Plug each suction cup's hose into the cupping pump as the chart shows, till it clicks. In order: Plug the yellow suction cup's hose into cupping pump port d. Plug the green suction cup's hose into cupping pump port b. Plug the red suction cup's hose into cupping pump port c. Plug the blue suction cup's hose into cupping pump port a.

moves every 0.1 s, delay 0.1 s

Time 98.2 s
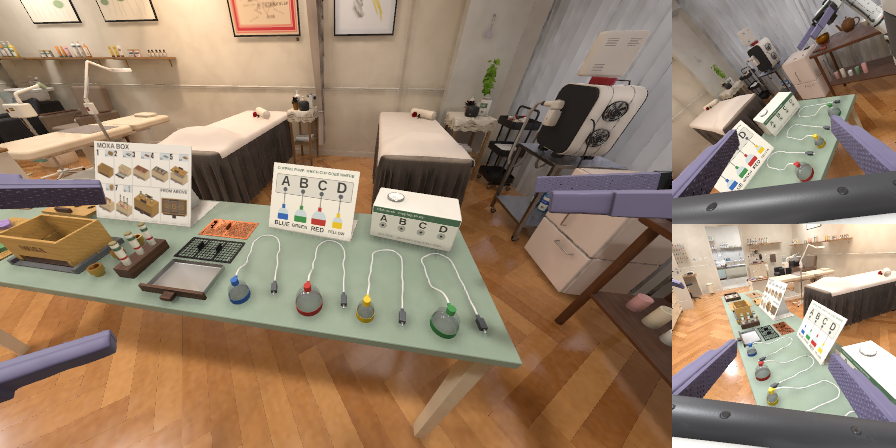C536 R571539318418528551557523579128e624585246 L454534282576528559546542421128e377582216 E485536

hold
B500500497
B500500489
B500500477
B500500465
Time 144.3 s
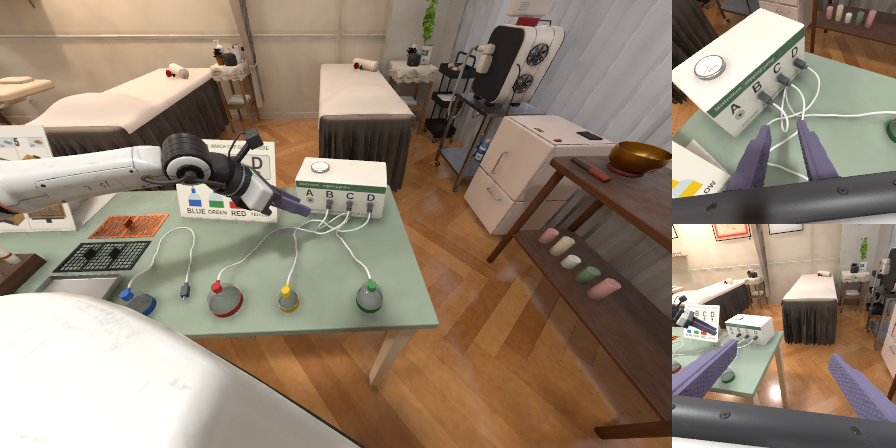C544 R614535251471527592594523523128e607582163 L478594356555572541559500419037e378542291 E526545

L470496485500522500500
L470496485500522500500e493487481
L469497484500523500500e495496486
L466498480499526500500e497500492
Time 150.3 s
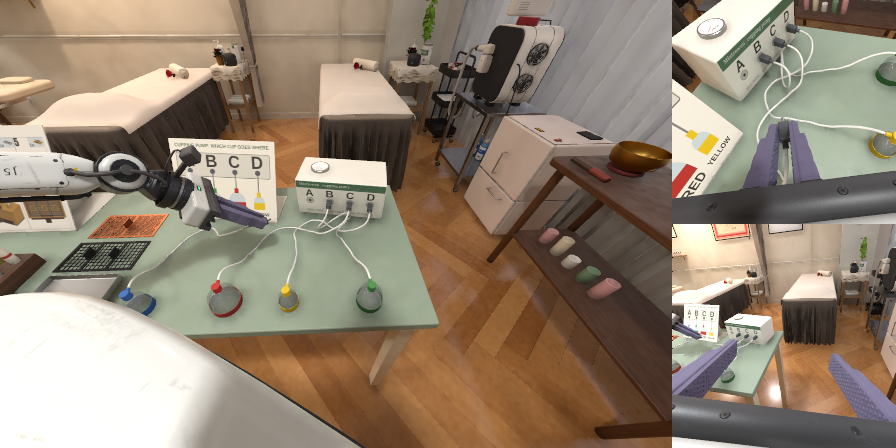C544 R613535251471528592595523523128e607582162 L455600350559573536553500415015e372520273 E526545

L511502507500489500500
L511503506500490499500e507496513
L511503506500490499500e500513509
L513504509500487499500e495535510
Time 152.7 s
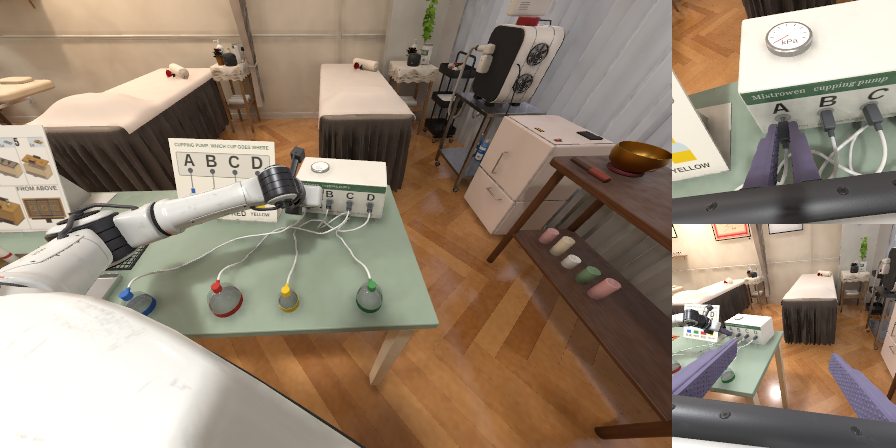C544 R613535251471528592595523523128e607582163 L480612382509573568599500487015e404571308 E526545

L501500510
L501500512
L501500513
L501500513
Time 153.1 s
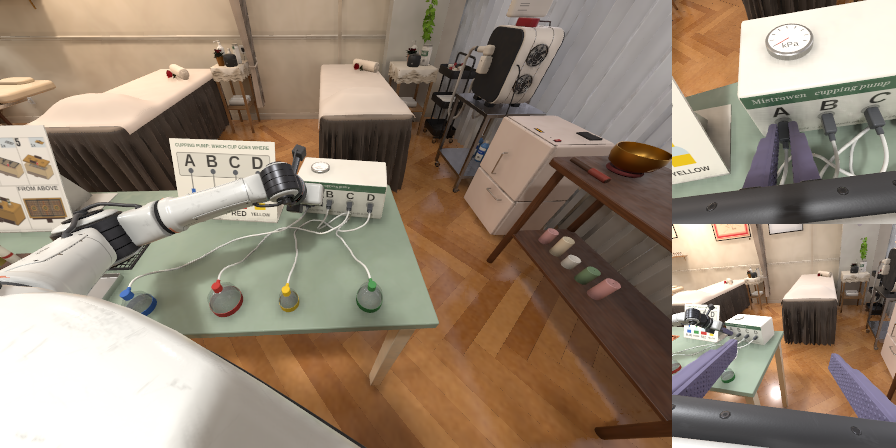C544 R614535251471527592595523523128e607582163 L480612384509573568599500487015e405571309 E526545

L501500510
hold
hold
hold
L501500503
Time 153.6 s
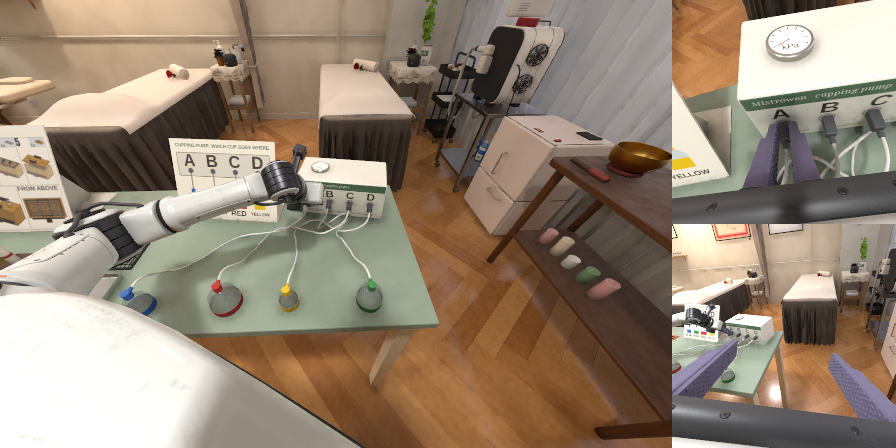C544 R614535251471527592595523523128e607582163 L480612385508573568599500487015e406571310 E526545

L500500499
L500500498
hold
hold
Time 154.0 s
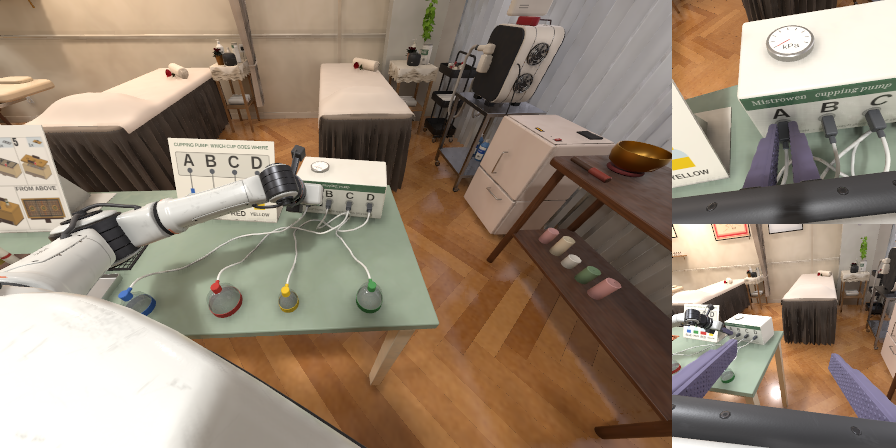C544 R613535251471528592595523523128e607582162 L480612384509572569599500487015e405571309 E526545

L501500498500500500522
hold
hold
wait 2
L499500500
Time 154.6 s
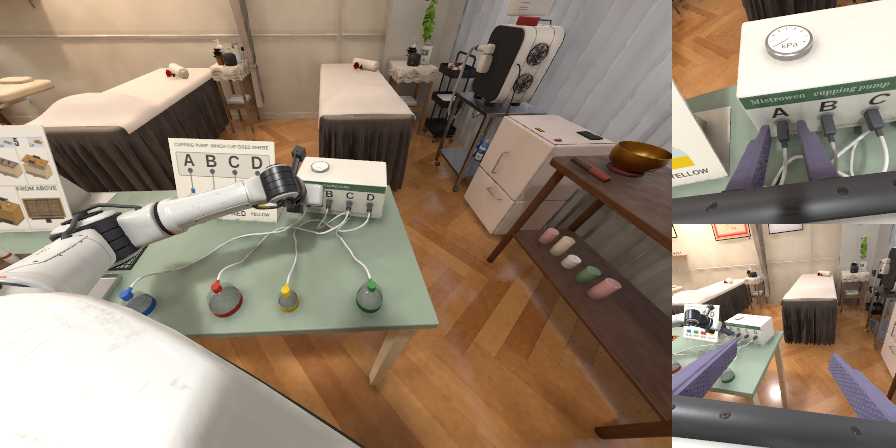C544 R613535251471528592595523523128e607582163 L480612384509572569599500487037e405571309 E526545

hold
hold
hold
L500489494
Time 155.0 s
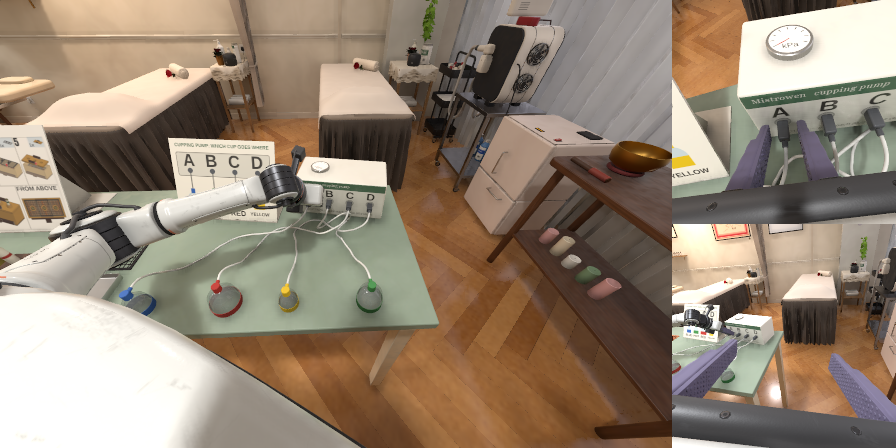C544 R613535251471528592595523523128e607582162 L480612384509572569599500487037e405571309 E526545

L501478486
L503468475501500500500
L506463465
L510463459
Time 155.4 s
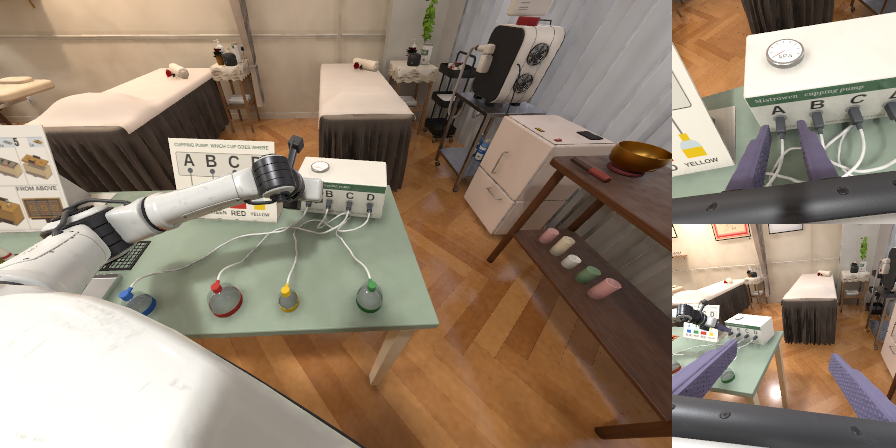C544 R613535251471528592595523523128e607582162 L480603377509571569599500487037e404569309 E526545

L512467458e514493512
L512474463500500500500e514489513
L510481470e513485513
L508487478e511483512
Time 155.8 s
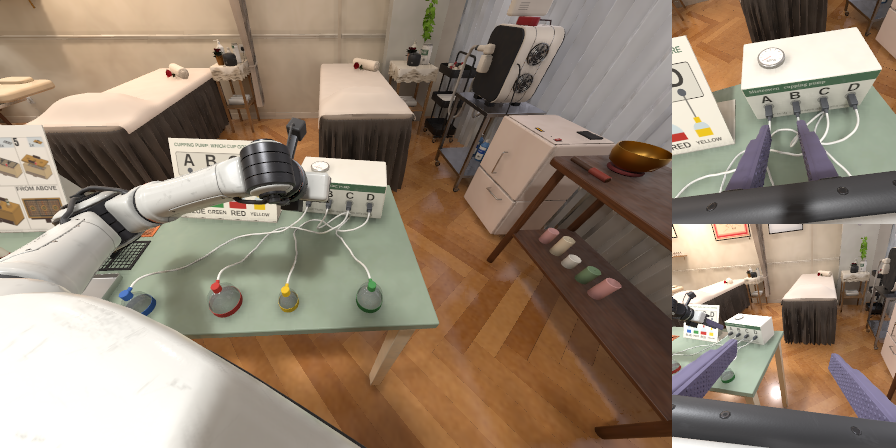C544 R613535251471528592595523523128e607582162 L485588358510571570599500487037e407565313 E526545

L506491485e508487509
L503495492e505494504
L501499497500500500500e502497501
hold
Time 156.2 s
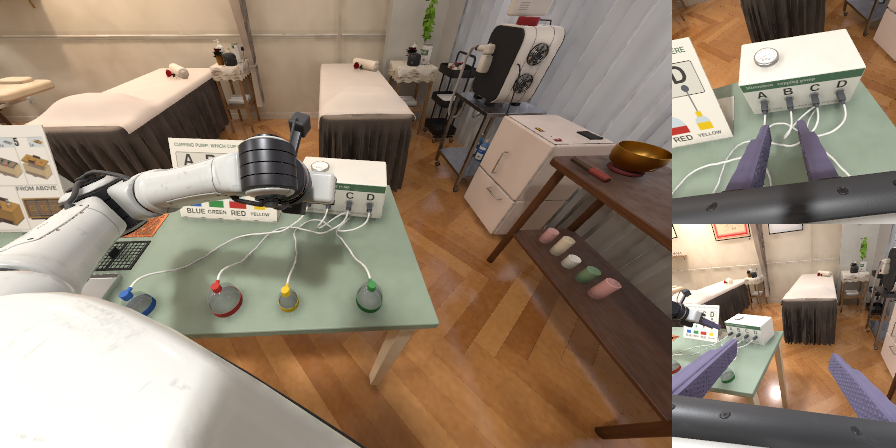C544 R614535251471528592595523523128e607582163 L487584352509571570599500487037e411560317 E526545

hold
hold
hold
hold
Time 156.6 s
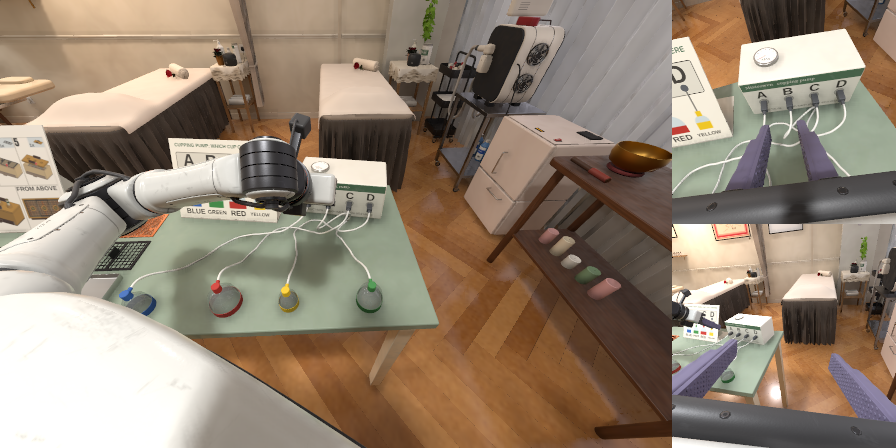C544 R613535251471528592595523523128e607582162 L488585352509571570599500487037e411560317 E526545

hold
hold
hold
hold
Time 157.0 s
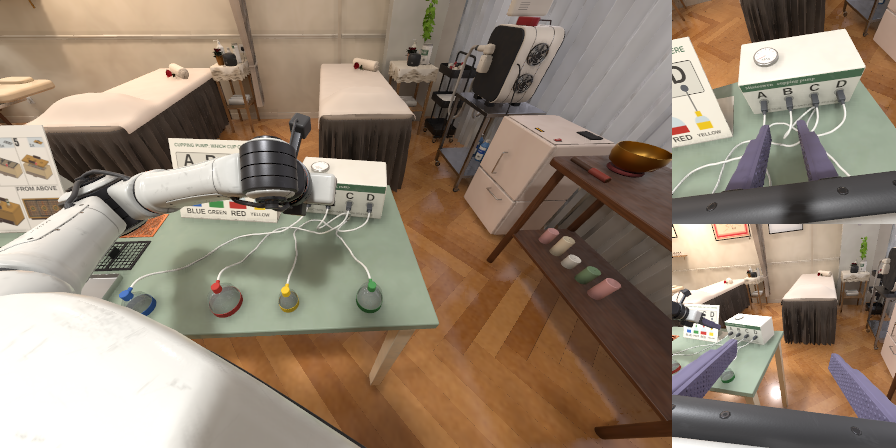C544 R613535251471528592595523523128e607582162 L488584352509571570599500487037e411560317 E526545

done
